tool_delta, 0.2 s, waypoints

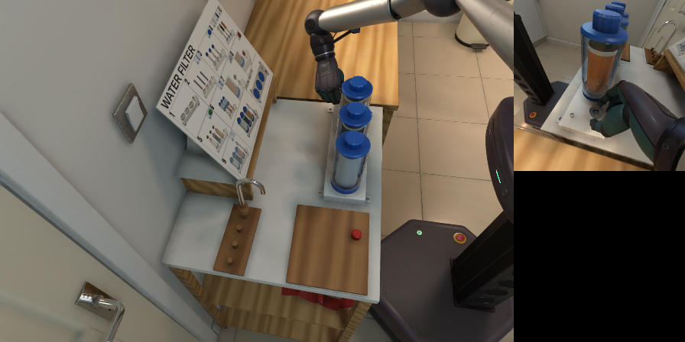R 193 801 800, 45 89 -13, -26 0 -96, 14, tips 15 26 124, 15 67 125, 7 43 71, -10 40 63, -21 39 57. Base. Camera 868, -8 82 57, 100 9 0

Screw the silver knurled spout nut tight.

R500499500494500511486t502517495i503483495m500500498r500500498l501501498 B500500500
